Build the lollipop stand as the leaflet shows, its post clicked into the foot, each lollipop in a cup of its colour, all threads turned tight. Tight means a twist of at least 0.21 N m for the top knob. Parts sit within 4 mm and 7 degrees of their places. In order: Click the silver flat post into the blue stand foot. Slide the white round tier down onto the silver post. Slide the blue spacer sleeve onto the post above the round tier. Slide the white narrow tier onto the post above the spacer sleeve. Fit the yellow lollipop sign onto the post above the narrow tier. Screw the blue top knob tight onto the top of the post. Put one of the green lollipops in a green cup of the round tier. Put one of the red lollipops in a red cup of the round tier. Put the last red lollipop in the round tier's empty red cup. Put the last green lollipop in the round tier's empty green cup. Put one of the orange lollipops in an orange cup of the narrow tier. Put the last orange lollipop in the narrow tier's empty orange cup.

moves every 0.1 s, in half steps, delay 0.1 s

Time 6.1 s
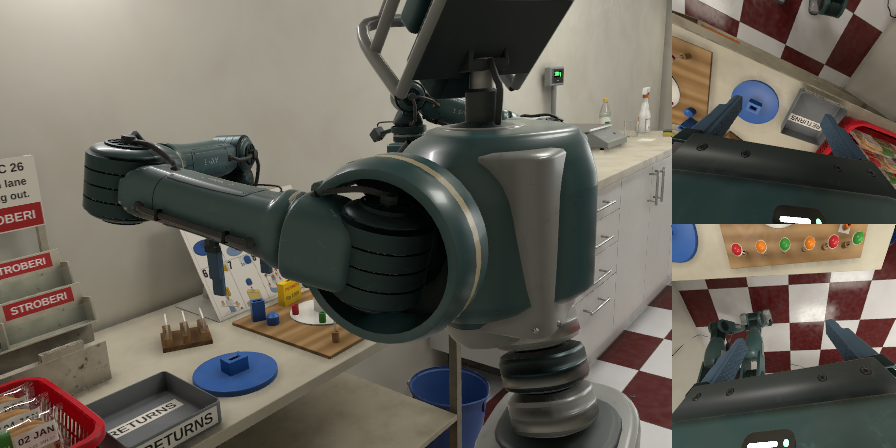C514 R537566548500600499553501585110e607537550 L457582490499600500447500415110e441525416

hold
B500499499
B501497498
B502494496
B503490493
B503487490
B504484488
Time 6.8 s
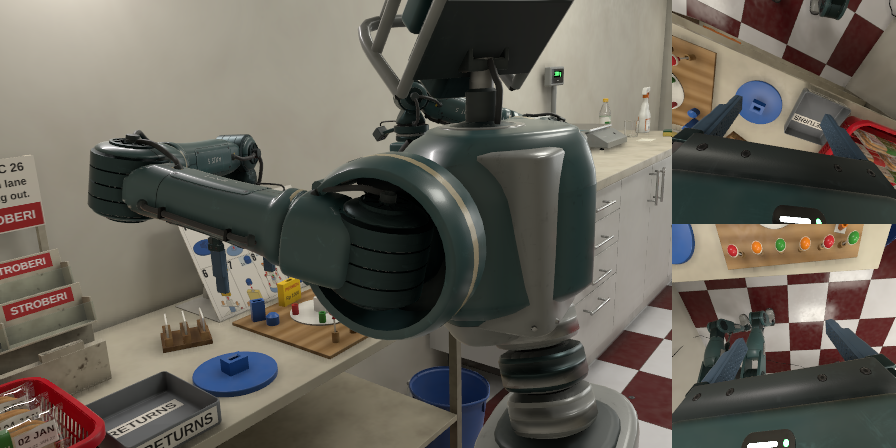C514 R539566550500600500554500584110e609537552 L458582493499600501446500416110e441525420

B505481486
B505478484
B506476483
B506473481
B507471479
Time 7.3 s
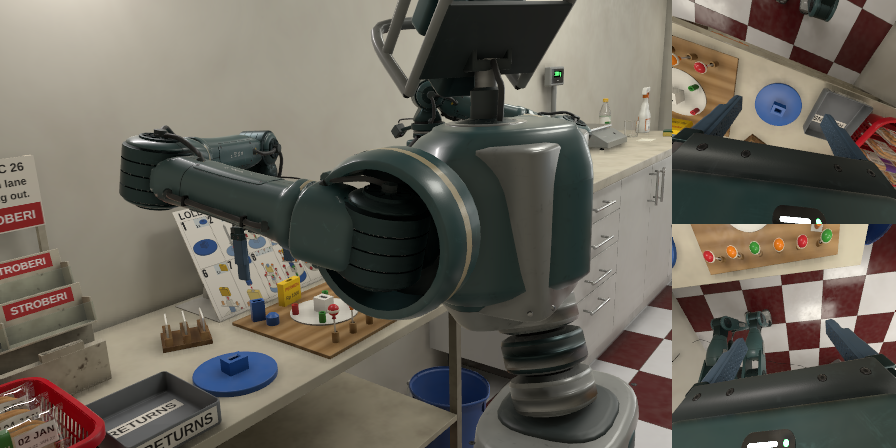C514 R551566563500600499559501581110e623537561 L467582511499600501441500420110e446525442

B508469477
B508468476
B508465475
B508464474
B509463473
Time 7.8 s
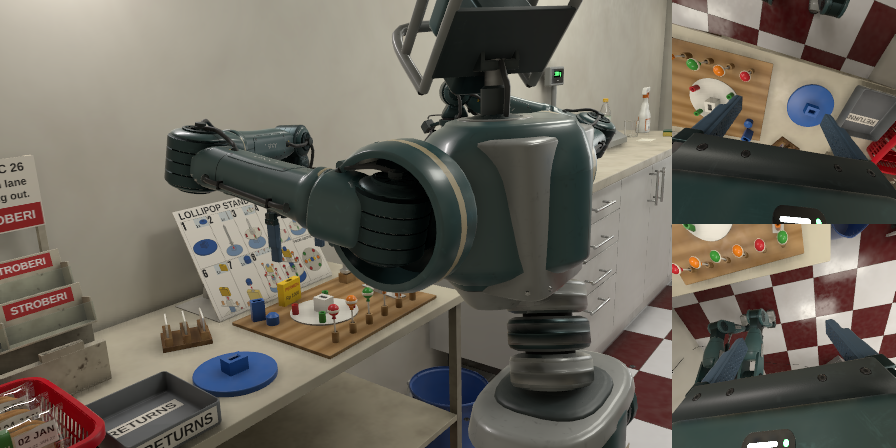C514 R568566578500600499566500576110e638537569 L480582533499600501434500425110e452525463

B509462472
B509461472
B509461472
B509461471
B509462471
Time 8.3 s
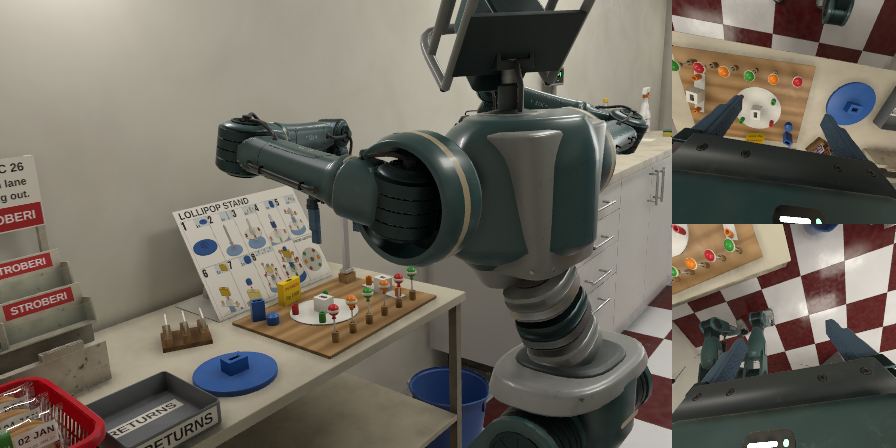C514 R592566596500600499573501568110e660537579 L499582560499600501427500432110e464525494

B509462472
B509462473
B509463474
B508465474
B508467475
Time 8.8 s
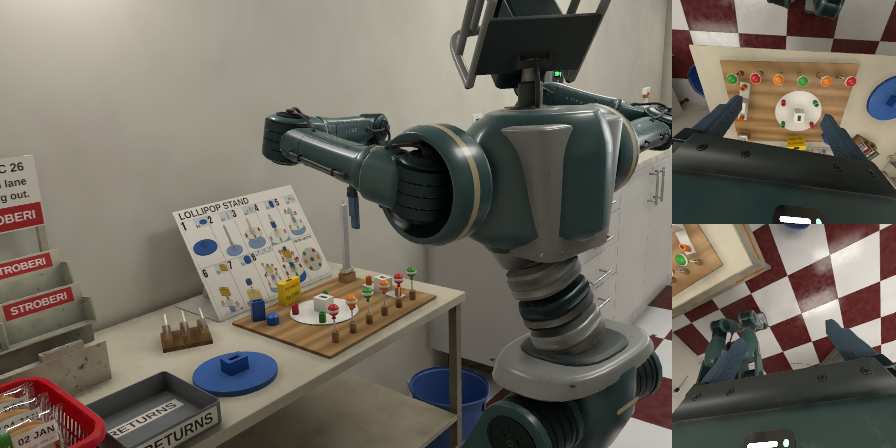C514 R617566611500600499580501560110e683537587 L522582585499600501420500440110e480525523

B508468477
B507470478
B507472480
B506475481
B506477483
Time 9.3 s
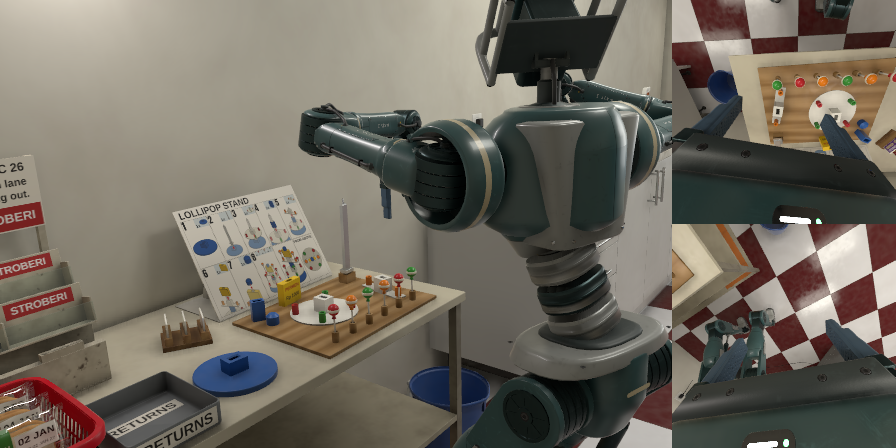C514 R639566621500600499585501553110e703537591 L542582604499600501415500448110e495525546

B505480485
B504482488
B504485490
B503489491
B502492493
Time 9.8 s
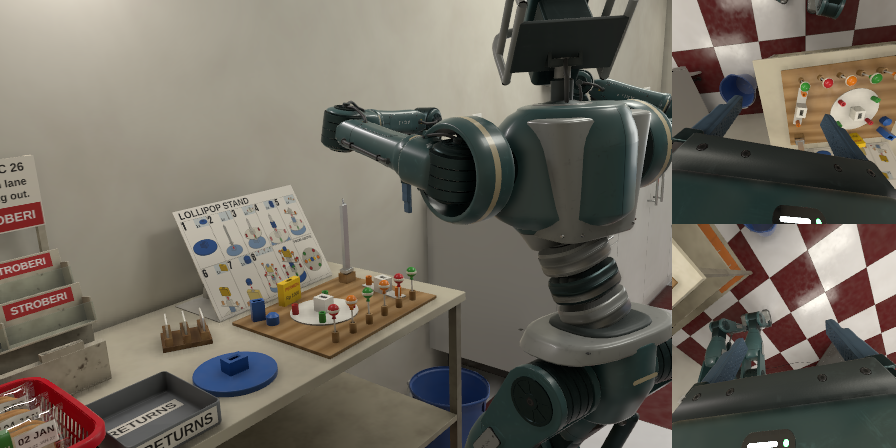C514 R653566626500600500588501548110e716537593 L555582615499600501412500452110e505525559

B501495496
hold
hold
hold
L484508496496488498460
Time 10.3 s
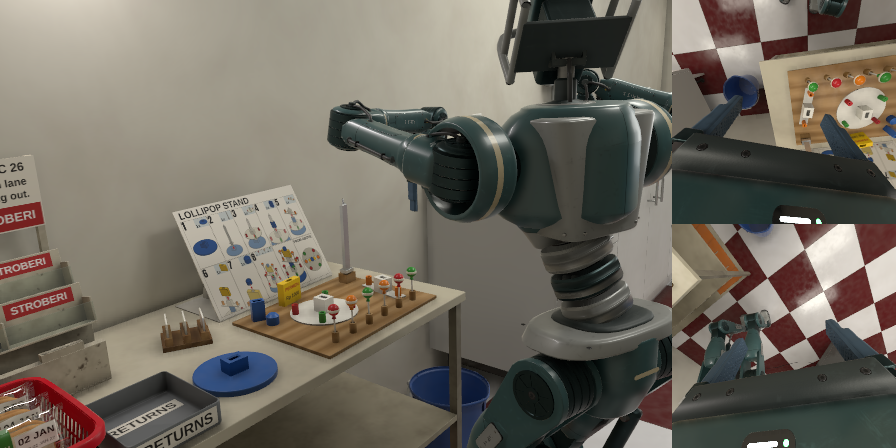C514 R657566627500600499588501547110e718537594 L558582617499600501411500454110e507525562

L467516490491474495460
L447524486485460490460
L434530482481450486460
L428534482482444482460
L430534482484444480460
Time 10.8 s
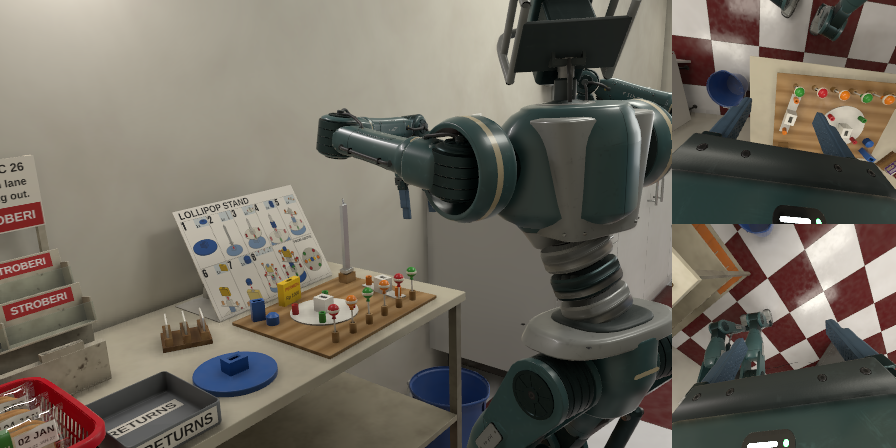C514 R657566627500600500588501547110e718537594 L547587614508599492428500431082e500530557

L431534486486444480460
L431534490488442479463
L434532499493444477500
L434532511495444477500
L439532523496444477500
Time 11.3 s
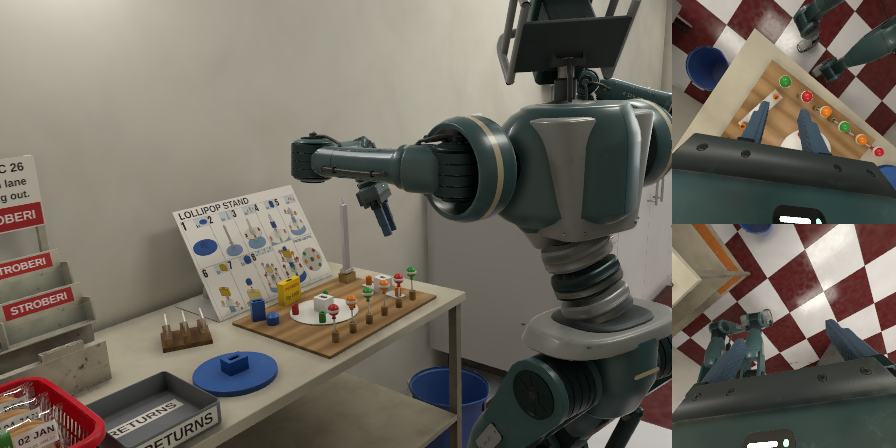C514 R657566627500600500588501547110e718537594 L528596611534594492475500403037e487539544

L442532534499444476500e485528474
L443532546503444476500
L441532556505444476500
L443532562507444477500
L442532564510444479500
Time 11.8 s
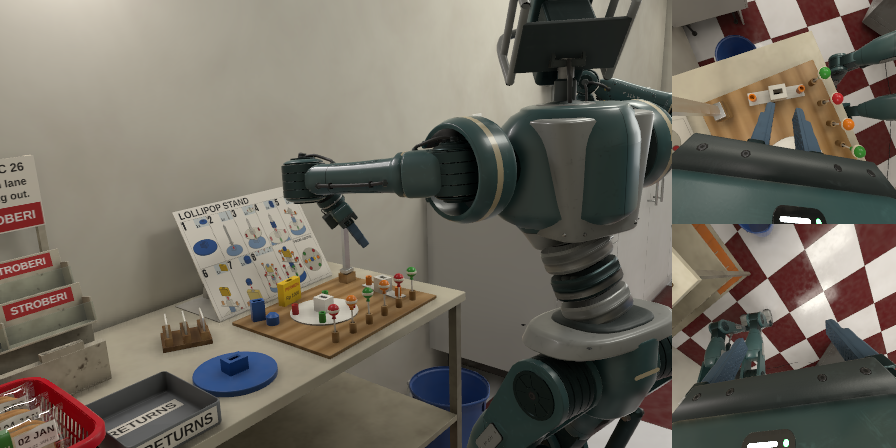C514 R657566627500600500588501547110e718537594 L510606622554582519534500406027e484551538

L442530564512444479500
L443528562514444479500
L452524551514456485500
L466518536511468491500
L484508520506482497500
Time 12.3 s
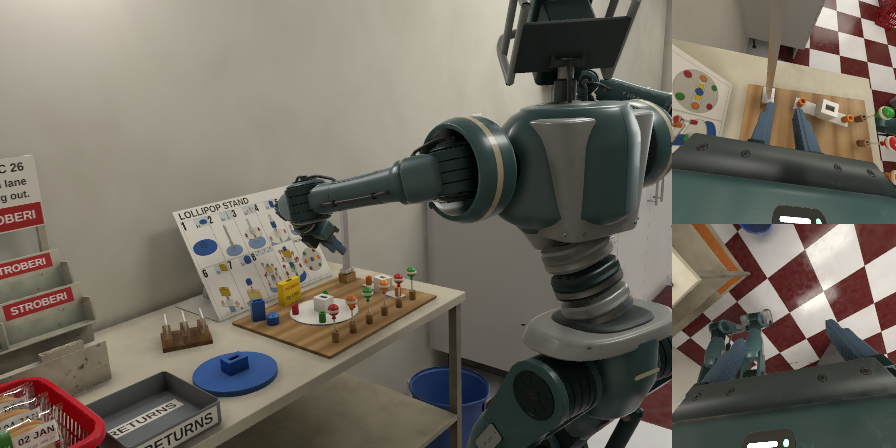C514 R657566627500600500588501547110e718537594 L496614636551569551571499429027e485559537

hold
hold
L500500500
hold
L502502502
L507508509
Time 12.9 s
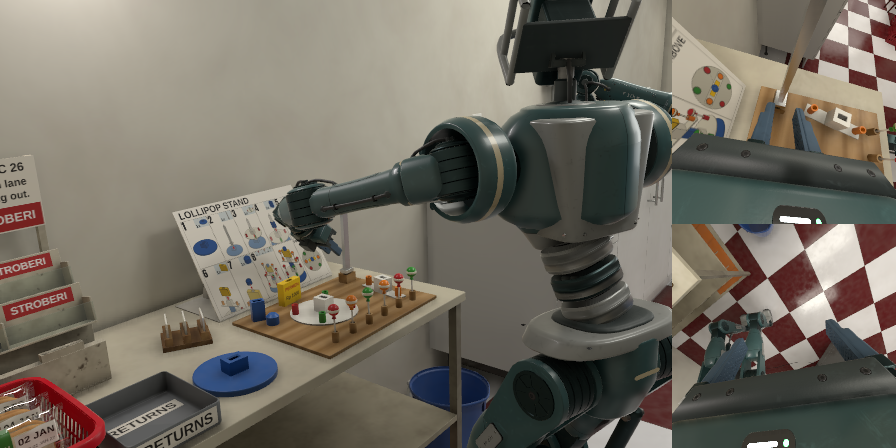C514 R657566627500600500588501547110e718537594 L493615639548567557576500435027e486561537

L514518518
L523532529500502500500
L528542537
L528542537
L525536531
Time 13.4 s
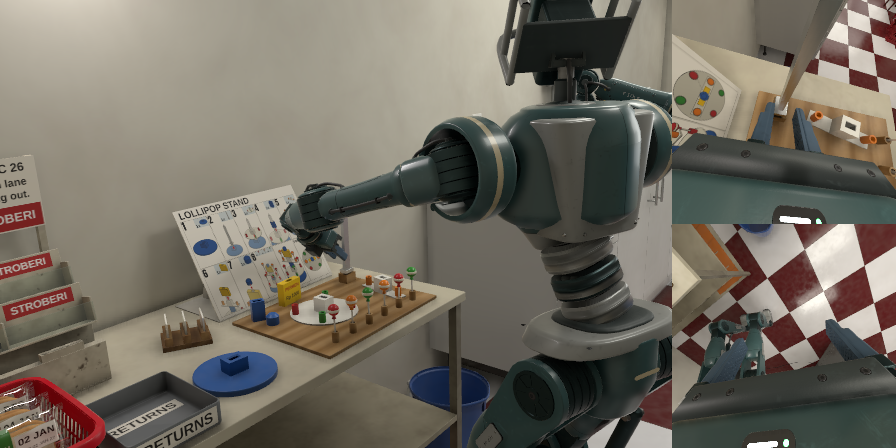C514 R657566627500600500588500547110e718537594 L498621645549567556575500434027e492564545

L517526524500500500500
L512518515
L507510507
hold
hold
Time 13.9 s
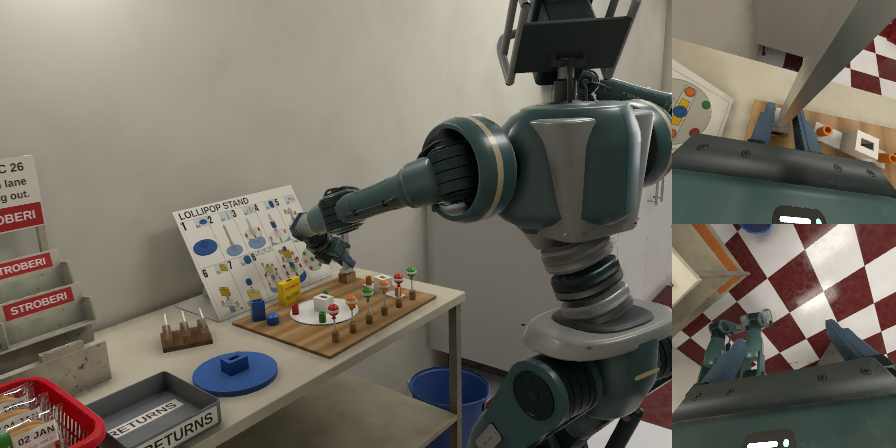C514 R657566627500600500588501547110e718537594 L502628650549567556575500434027e501568553

L500500500500500500474
hold
hold
hold
hold
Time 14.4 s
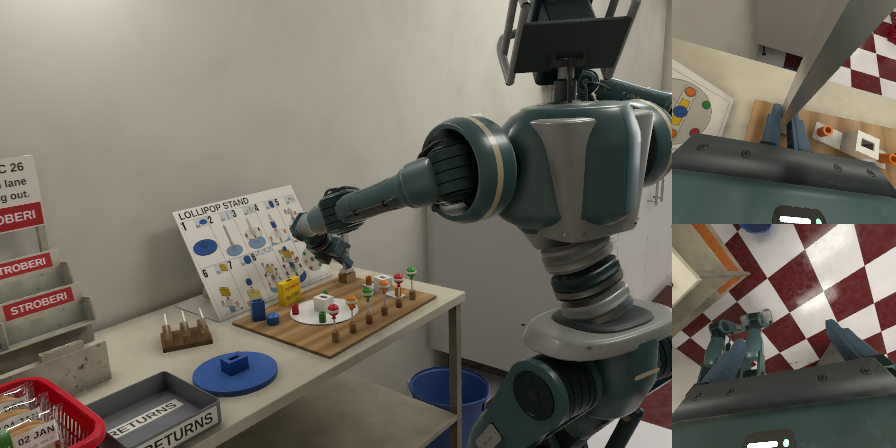C514 R657566627500600500588501547110e718537594 L502628651549567556575500434010e501568553

hold
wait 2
L500482500
L500460500
L498436500
L498422496
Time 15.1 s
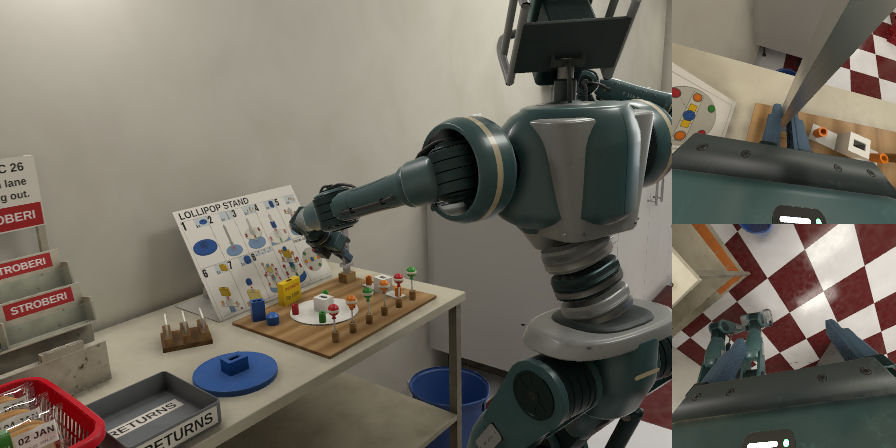C514 R657566627500600499588501547110e718537594 L502622651549567556575500434009e498566551

L491430477
L479450451500502500500e448466448
L467474422
L457494399500504498500
L452504386
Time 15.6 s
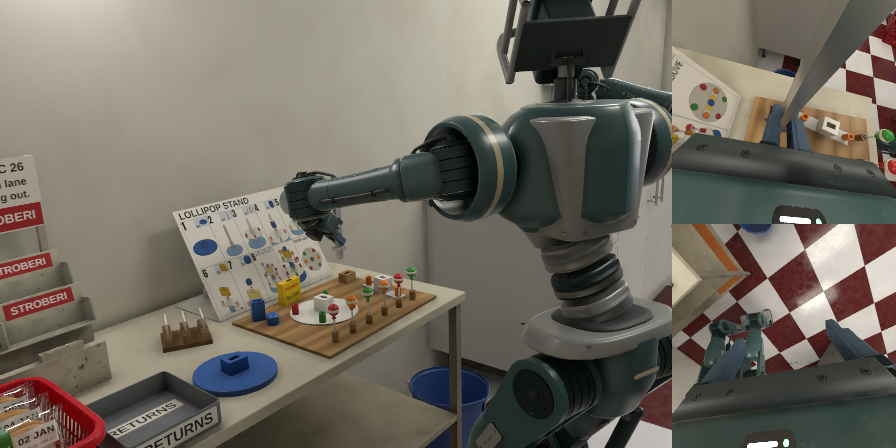C514 R657566627500600499588501547110e718537594 L497608638549567556575501434009e485557537

L452504386
L454504386498504500500
L452504386
L450504386500504498500
L450504388500504498500
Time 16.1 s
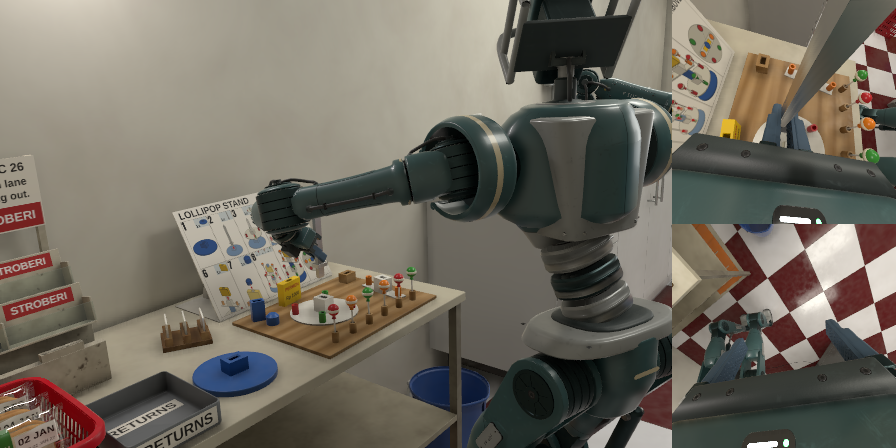C514 R657566627500600499588501547110e718537594 L483610603551567554573500432009e475554503

L452504388
L452504388500504500500
L452504388
L452504388500504500500
L452506388
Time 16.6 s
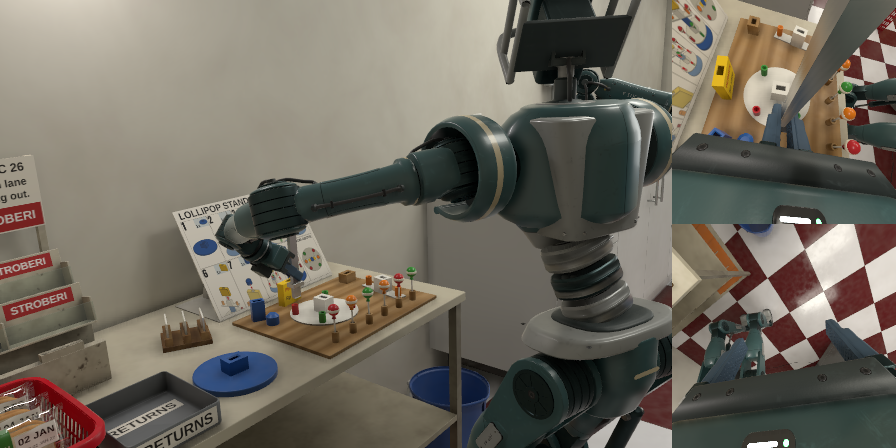C514 R657566627500600499588501547110e718537594 L471611574552567553571500430009e475551484

L452506388
L452504388500504498500
L450504388
L452504390
L452504388498502500500
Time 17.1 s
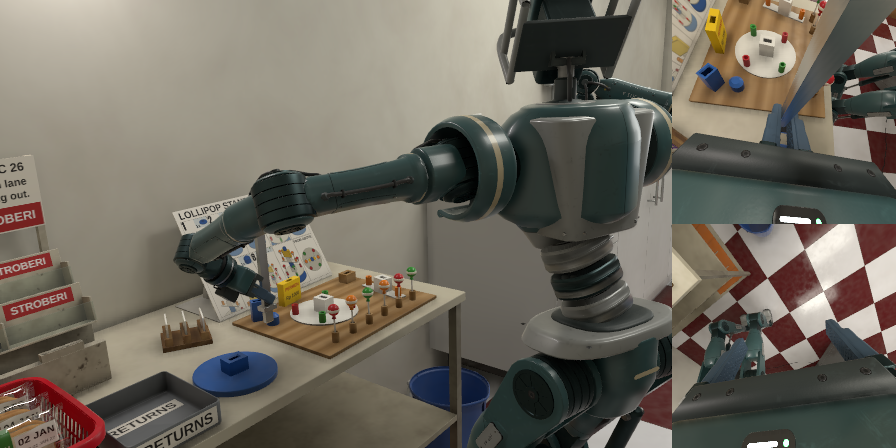C514 R657566627500600499588501547110e718537594 L457612540554566552569499428009e480544469

L452504386498504500500
L454506392500504500500
L463504413
L474502441
L487502470
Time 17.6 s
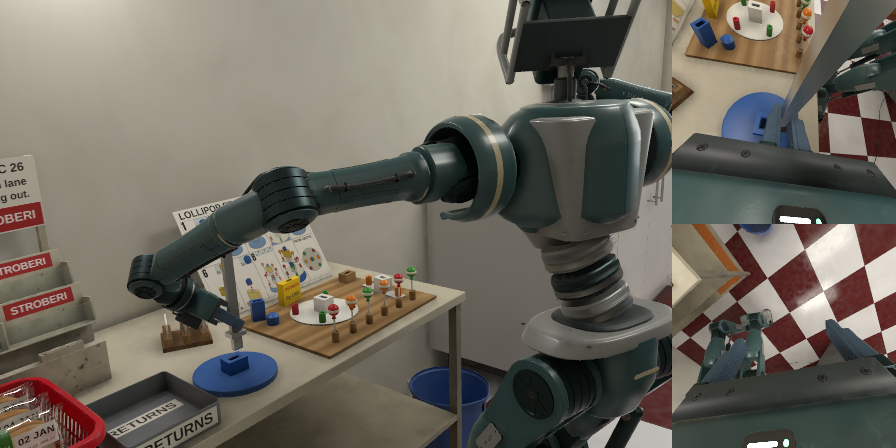C514 R657566627500600500588501547110e718537593 L446613514555566551568499427009e480543467

L497502492
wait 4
L500500502
hold
L500500502
hold
hold
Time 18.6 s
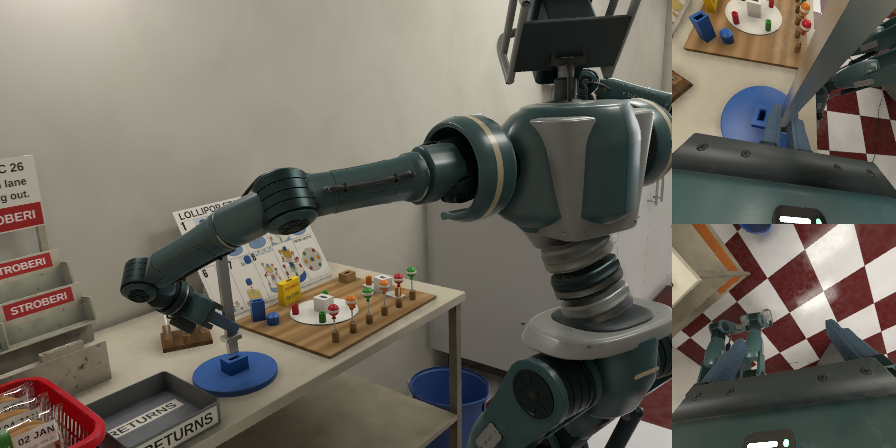C514 R657566627500600500588501547110e718537594 L446613513555566550568499427009e480544468

L499506512
L497514524500502502500
L494520536502502502500
L491526541
L494530532
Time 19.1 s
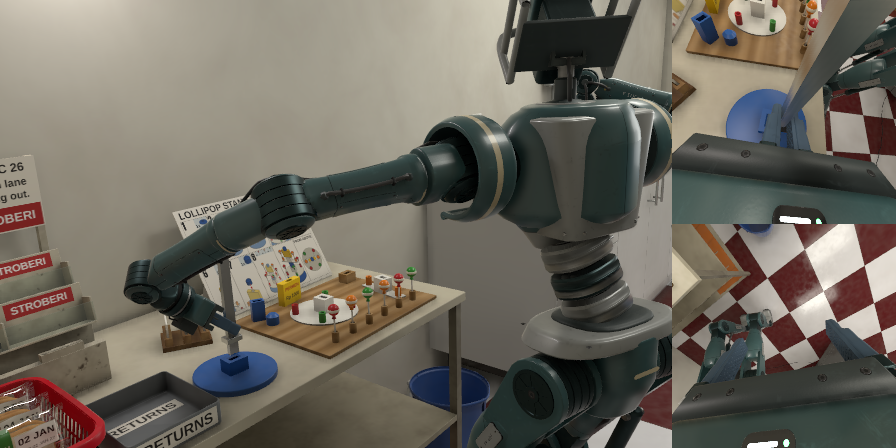C514 R657566627500600500588501547110e718537594 L445617520555566550567500426009e479548473

L496530516500500502500
L498530504
L500528500
L500524500
L500516500
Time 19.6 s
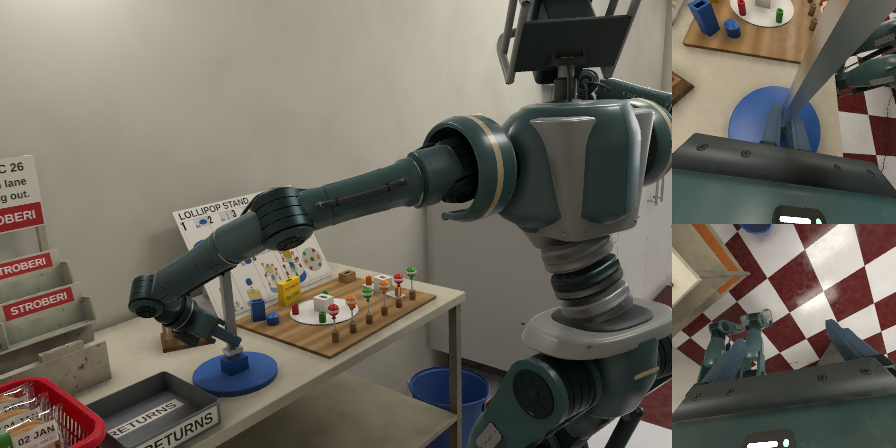C514 R657566627500600500588501547110e718537594 L444625523555567550567501426009e478552477

L500508500
hold
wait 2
L500504500
L500510500
L500514500
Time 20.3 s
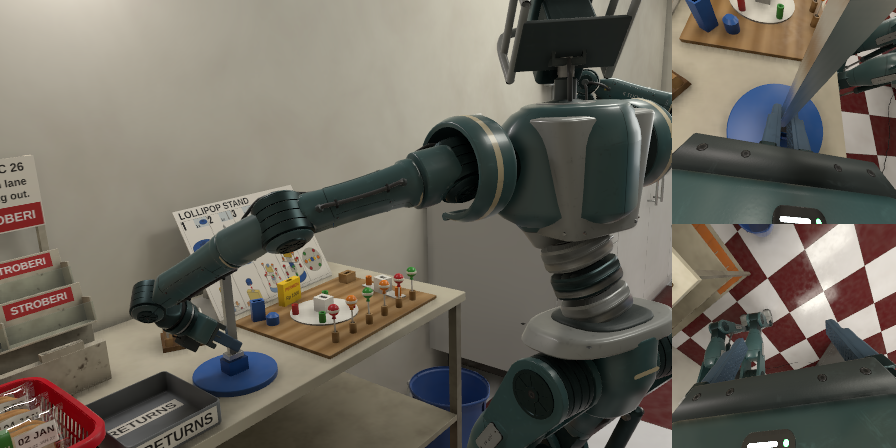C514 R657566627500600500588501547110e718537594 L444626523555566551567501426009e478554478

L500518500
L502524500
L502528500
L502534500
L500536500
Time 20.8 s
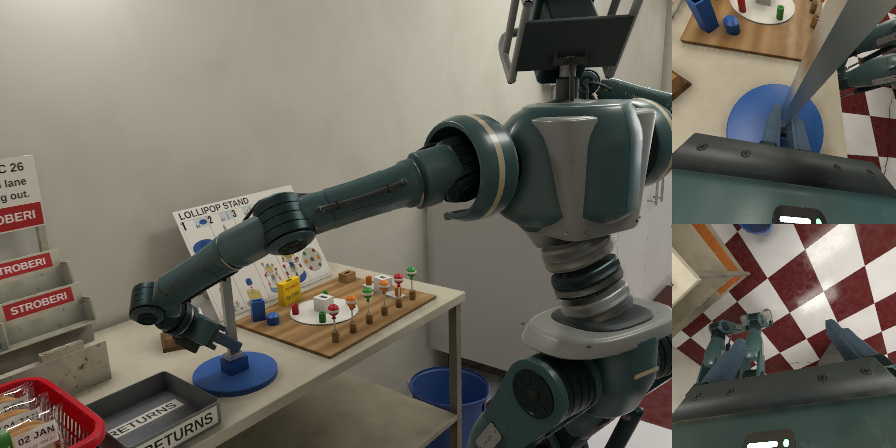C514 R657566627499600500588501547110e718537593 L444627523555566551567501426010e478555479

L500542500
L500546500
L494504499500500500500
hold
hold
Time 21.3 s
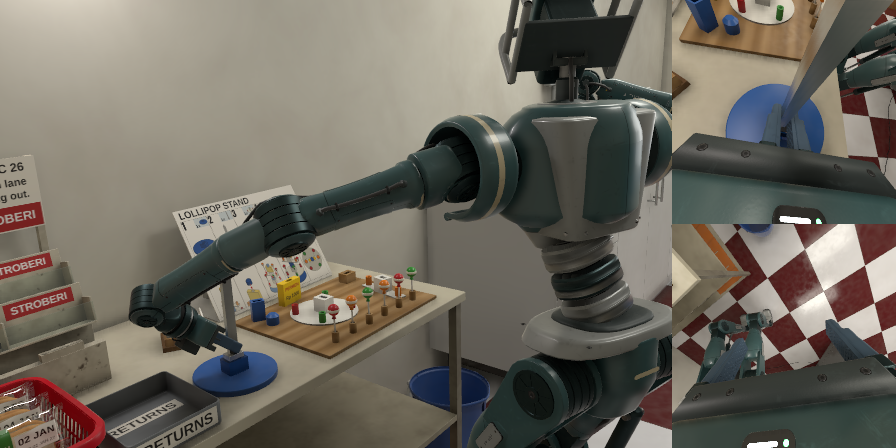C514 R657566627500600499588501547110e719537593 L444627523556565551567501426010e478556480

hold
hold
R498500500
L494500499
L494496499
L494494499
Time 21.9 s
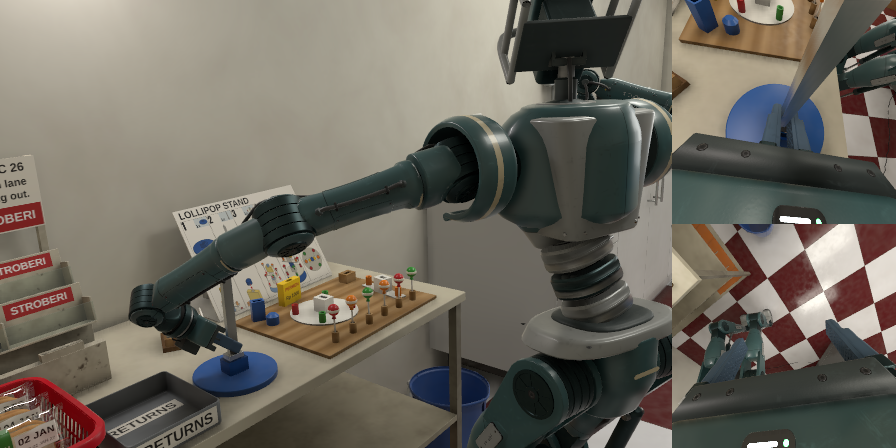C514 R657566627500600500588501547110e718537594 L444627523556565551567501426009e478556480

hold
hold
hold
L500500500500500500500
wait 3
L500500500500500500515
hold
hold
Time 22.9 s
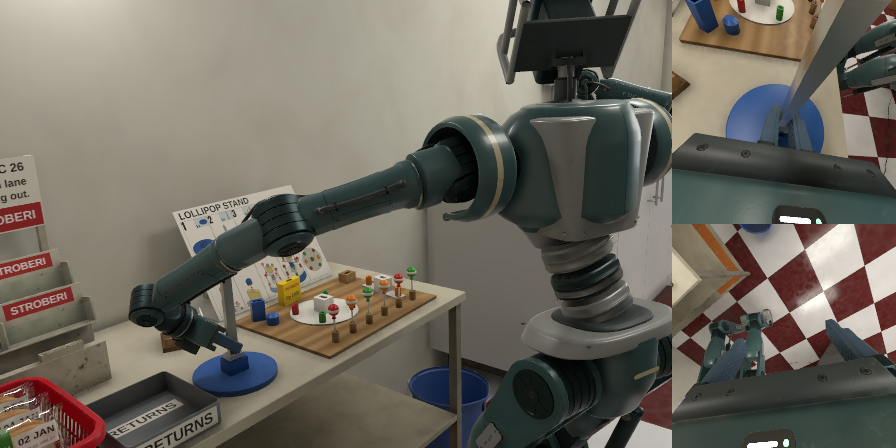C514 R657566627500600500588501547110e718537593 L444627523556565551567501426017e478556479

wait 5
L500500498
hold
hold
L489488493500500500530
L476472483
L469460474
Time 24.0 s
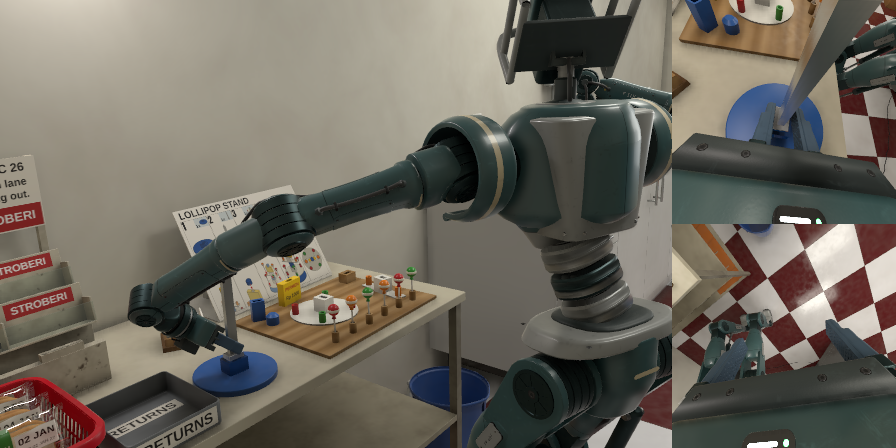C514 R657566627500600500588501547110e718537593 L443626522556565551567501426026e478556479

L469446472
L478414481
L491384493
L500370498
L500374500
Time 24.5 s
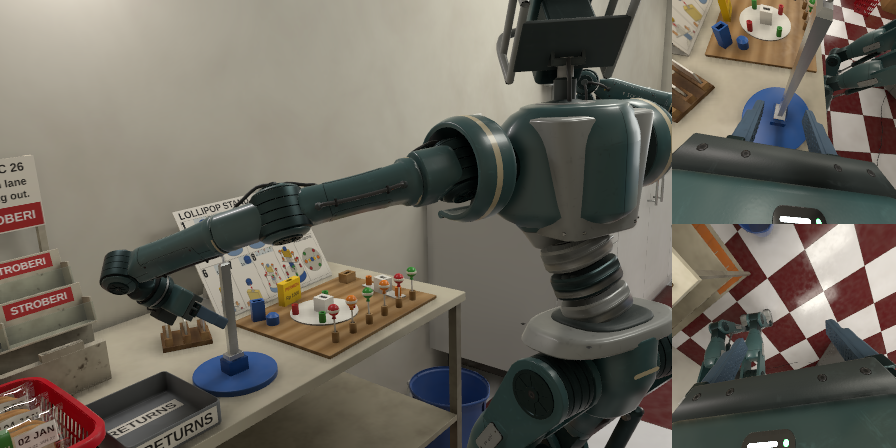C514 R657566627500600500588500547110e718537594 L437606517556565551567501426054e477549476

L500396500
L500426502500500500500
L500460502
hold
hold
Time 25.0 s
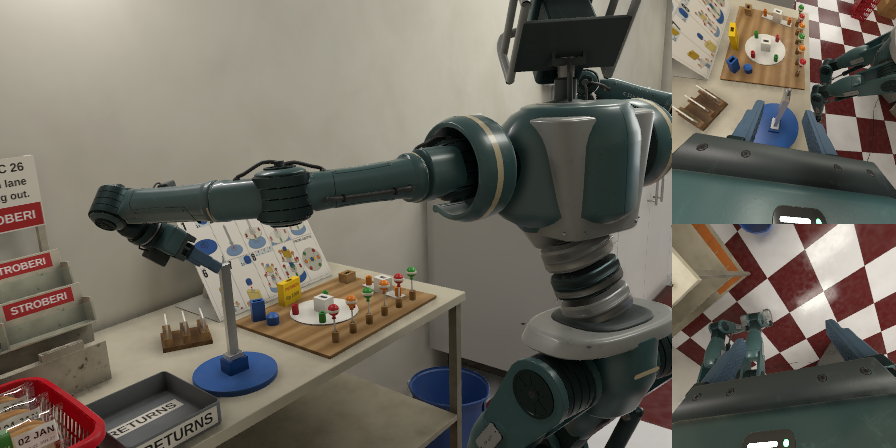C514 R657566627500600500588501547110e718537594 L437582517555566551567501426054e479542470

hold
hold
B500500501
B502499508
B504498520
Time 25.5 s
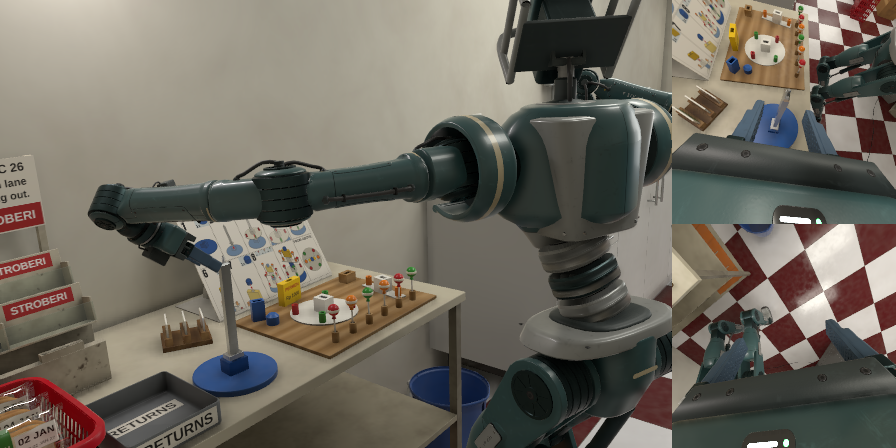C514 R656566627500600500588501547110e718537594 L437582516555565551568501426054e479542470

L500500500 B507497534
B510495547
B513494558
B514494566
B515493571
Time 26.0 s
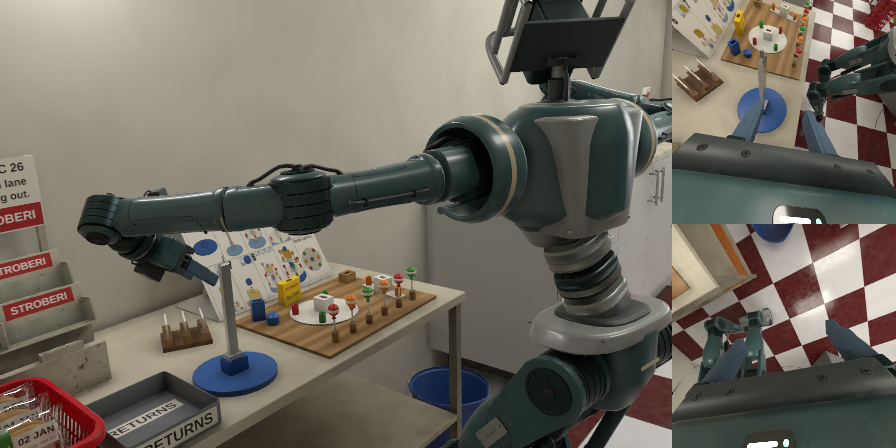C514 R636566640500600499579501561110e706537614 L439581493546565560579501439054e487542457

B516493572
B515493570
B514494566
B513495559
B511496549
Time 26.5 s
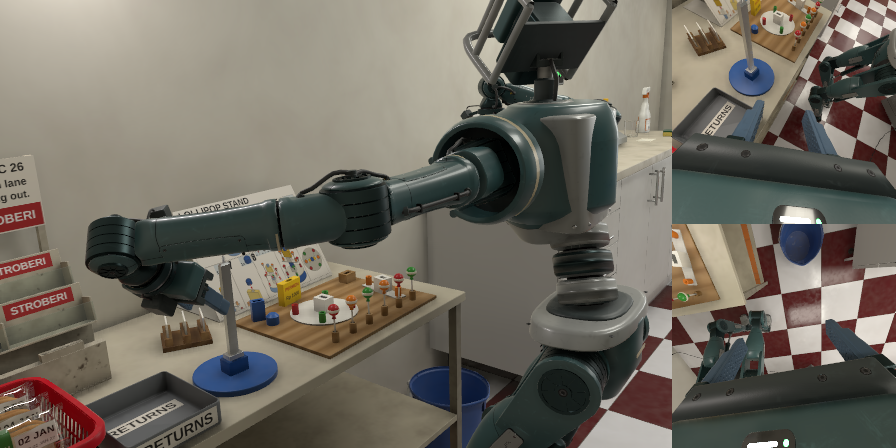C514 R601566652500600499560501580110e675537645 L450582459529565570592501462054e506542436

B507496536
B504497521
B502499508
hold
hold
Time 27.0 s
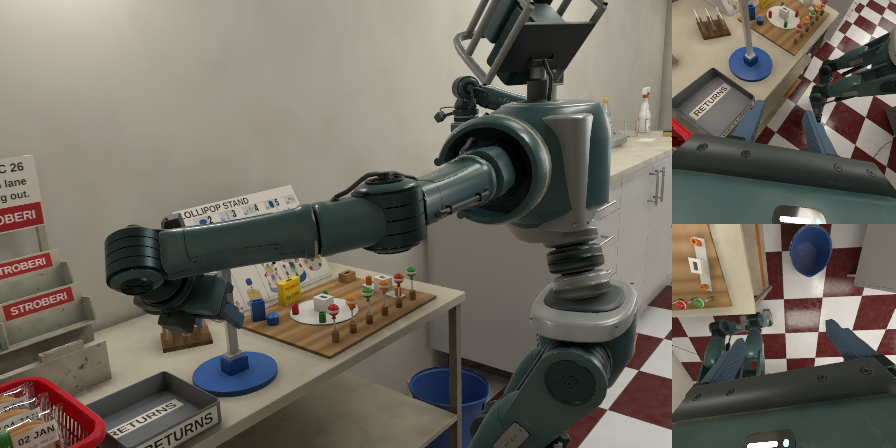C514 R588566654500600499552501585110e658537656 L455581447522565573596501471054e515542428

hold
hold
hold
L505500525500502500500
L510500555500504500500
L516500586500506500500
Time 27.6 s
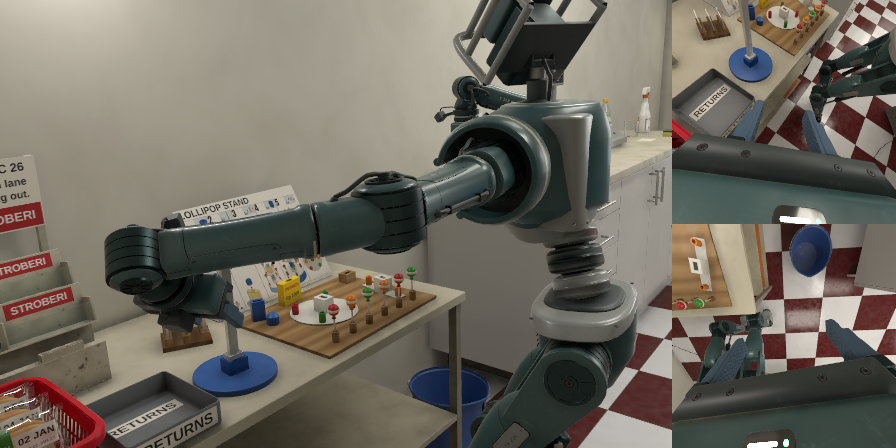C514 R588566654500600499553500585110e659537656 L456582451523565572595501469054e517541427

L520500607500508500500
L523498617500508500500
L523498621498508500500
L523500621498508500500
L523500621500510500500
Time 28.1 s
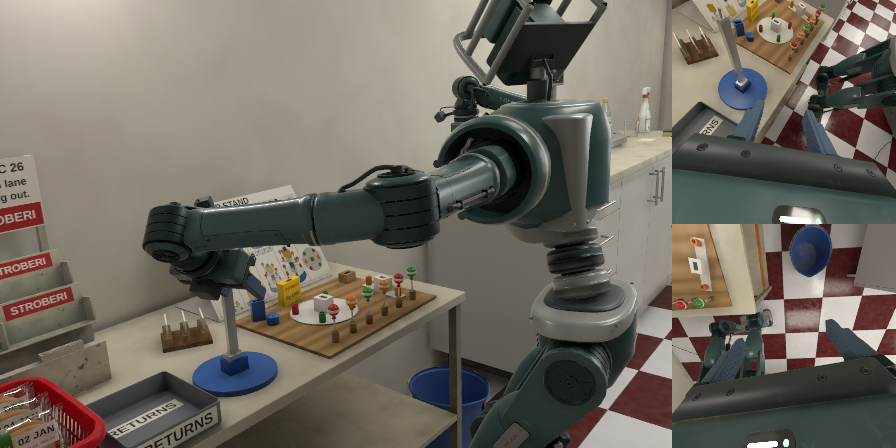C514 R588566654500600499553500585110e659537656 L461582478527566570593500463054e519540426

L523500621500510500500
L521498621500508500500
L521498619500508500500
L521498619500508500500
L521500619500508500500e450518553
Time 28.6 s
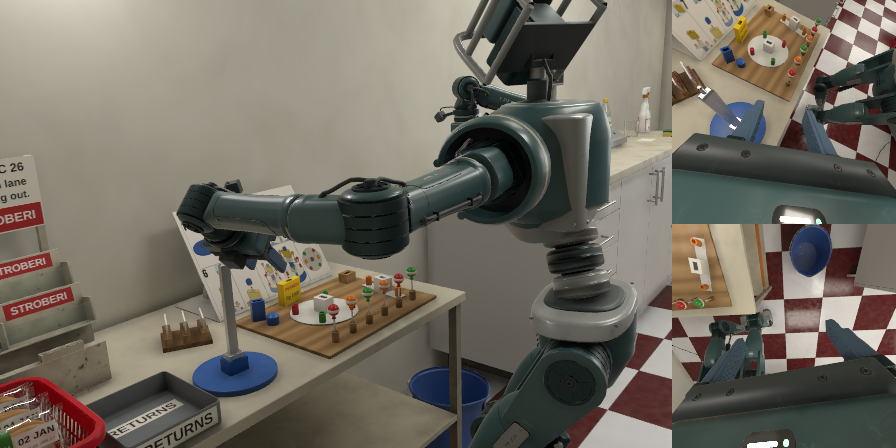C514 R588566654500600499553500585110e659537656 L466582512533567566589500455054e510545433

L523502619500508500500
L521506617500510500500
L520516611500510500500
L518530605500508502500
L517548597500508502500
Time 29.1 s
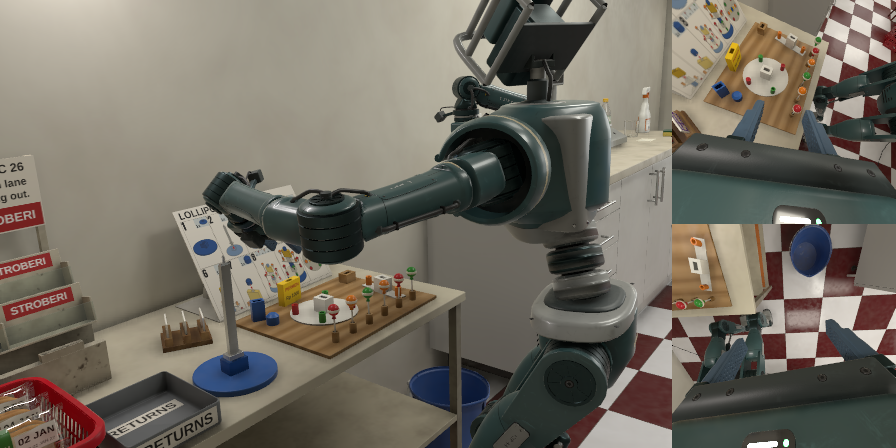C514 R588566654500600499553500585110e659537656 L472583544539567563585500447054e496551451

L516568586500508500500
L515582580500508500500
L514590576500508500500
L514596574500508500500e493538576
L514596574500508502500
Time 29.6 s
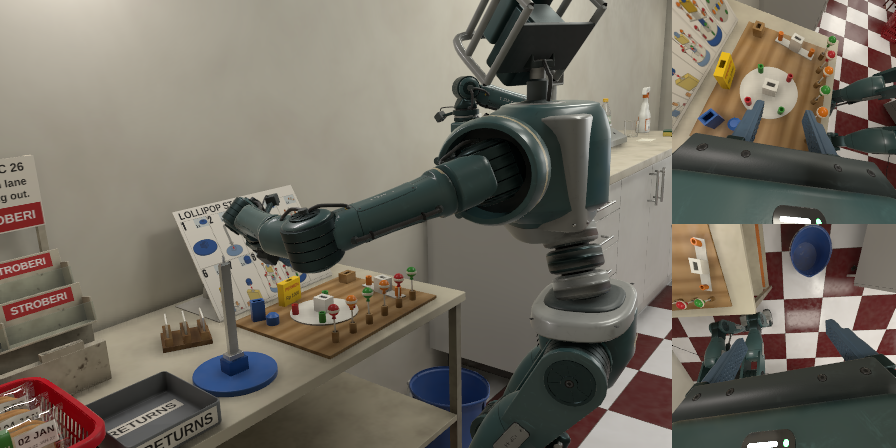C514 R588566654500600499553500585110e659537656 L476603569544568559580499440054e489561472

L512592570500508502500
L510574557500506502500
L507552541
L504526521
L502510504500500500500
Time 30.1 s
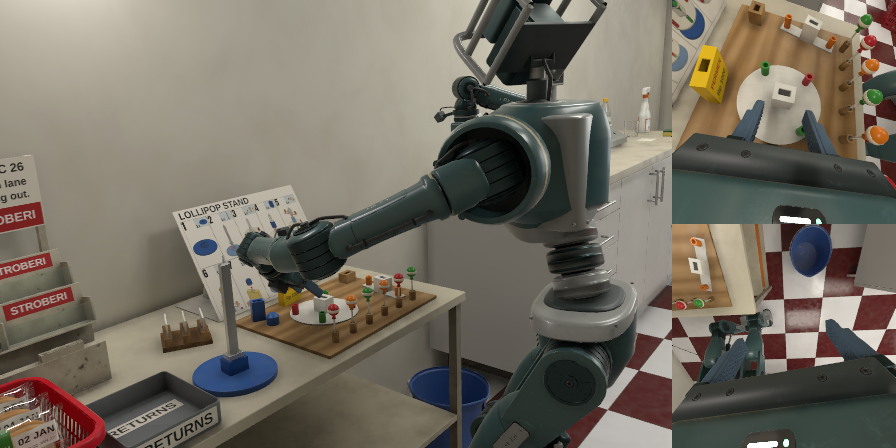C514 R588566654500600499553501585110e659537656 L479625586548568555576500435054e490571493

hold
hold
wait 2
L498498500
hold
hold
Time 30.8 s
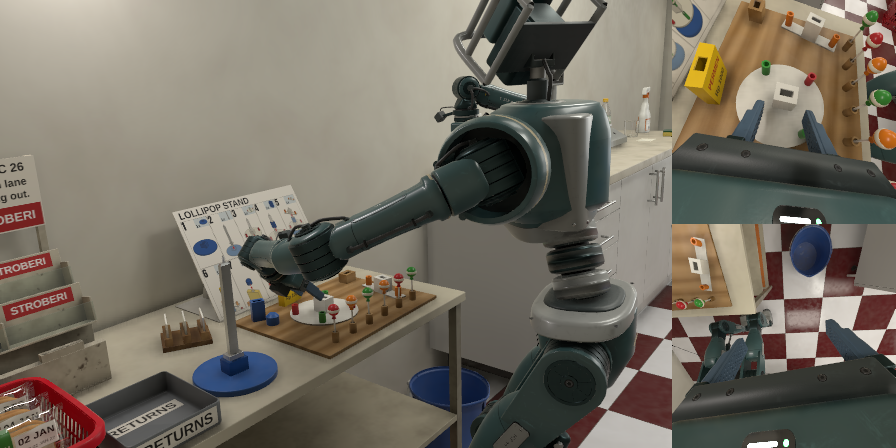C514 R588566654500600499553501585110e659537656 L479625586548568555576500435054e490571493

hold
L511512511
L522524523500502500500
L531536530
L533540532
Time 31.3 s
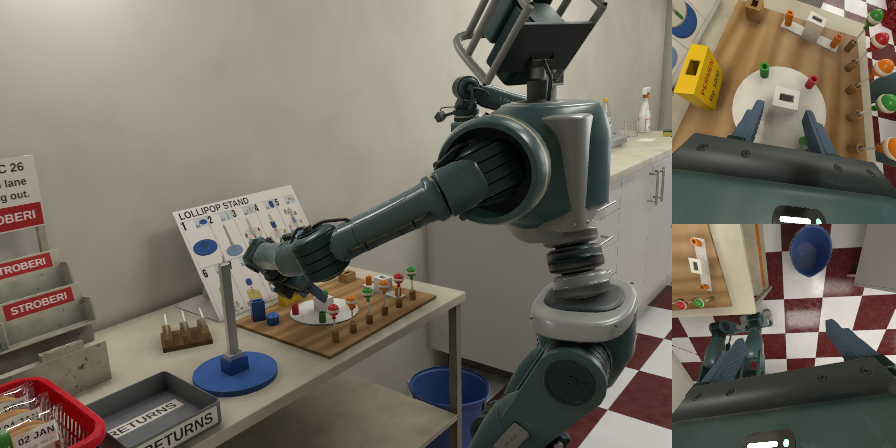C514 R588566654500600499553501585110e659537656 L482629589548568555575500434054e491573495

L527536527
L516524520
L507512511
hold
hold
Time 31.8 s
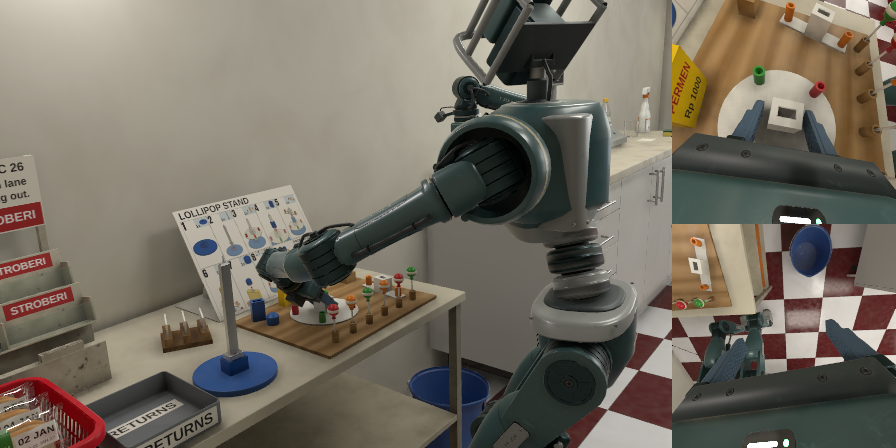C514 R588566654500600499553501585110e659537656 L487636595548568555575500434054e494577501

L502500500500500500477
hold
hold
hold
hold
hold
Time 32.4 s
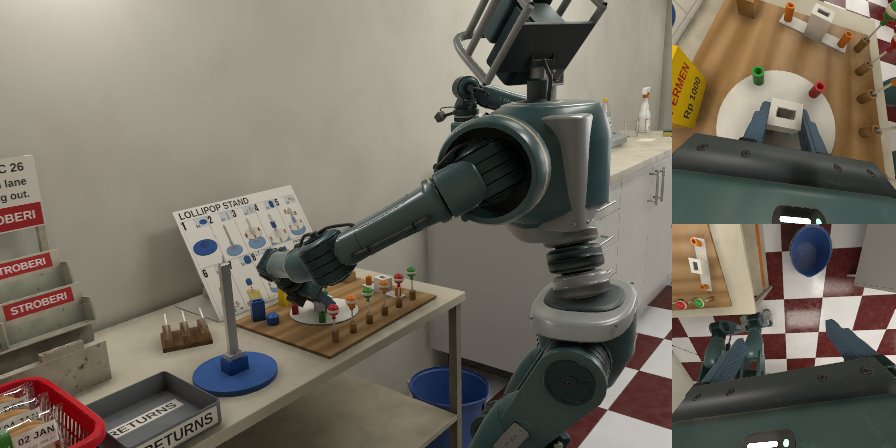C514 R588566654500600499553501585110e659537656 L487636595548568555575500434038e494577501

L498500498500500500493
L498500498500500500504
L500500500
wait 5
L491472495500492500500
L475444487500480500500
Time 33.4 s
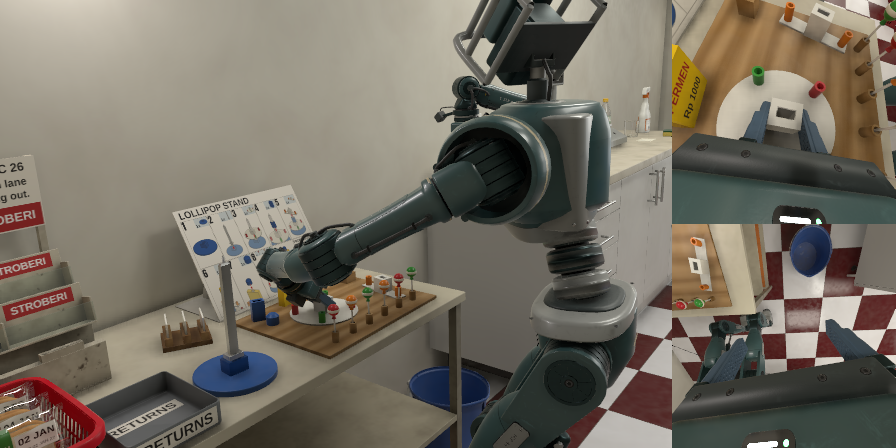C514 R588566654500600499553501585110e659537656 L487635595548568555576500435038e494577501

L454420477500464500500
L441408467500452500500
L434402462500446500500
L434404462500446498500
L434406460500444498500
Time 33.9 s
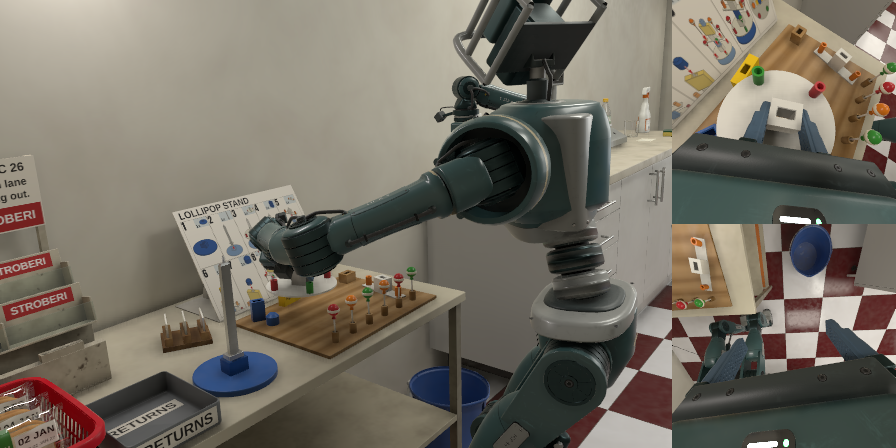C514 R588566654500600499553501585110e659537656 L471609586518568571597500475038e488562478

L439408455500444498500
L450412444500444498500
L465420436498446498500
L478426423500446500500
L492432411500444500500
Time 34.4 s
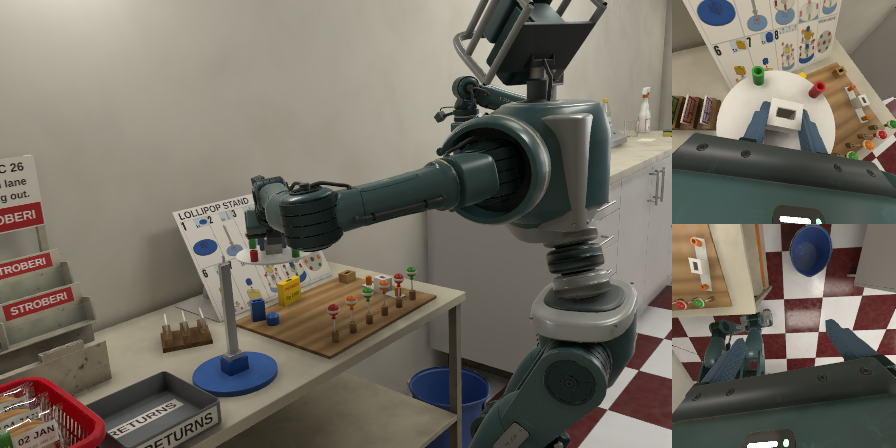C514 R588566654500600499553501585110e659537656 L459586569480568571596501527038e491547458

L503438402500444498500
L509442400500446498500
L509454417498456498500
L506468442498468498500
L501486472
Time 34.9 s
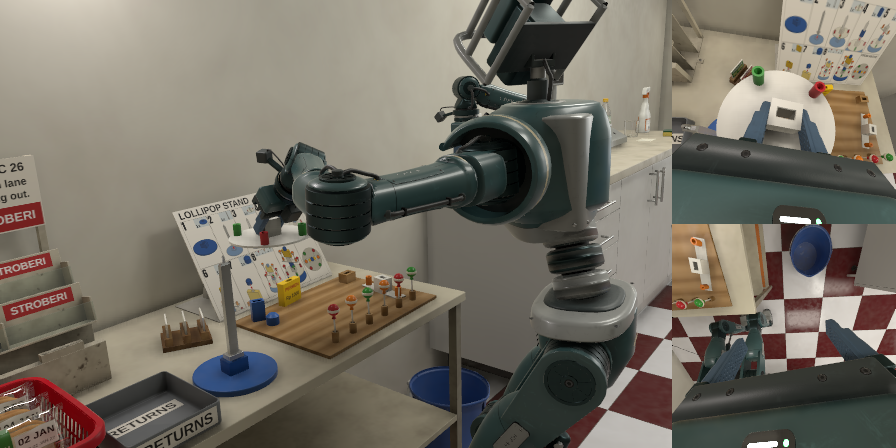C514 R588566654500600499553501585110e659537656 L461572547453568557577500564038e500542443

L499496492500496500500
hold
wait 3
L502502502
hold
hold
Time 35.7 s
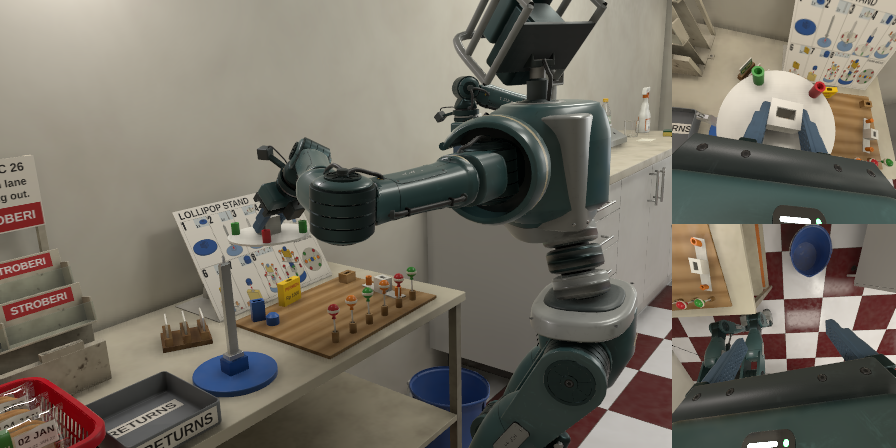C514 R588566654500600499553501585110e659537656 L461571545451568555574500567038e501542442

hold
L486500484
L470502466
L451502448500498500500
L439502437
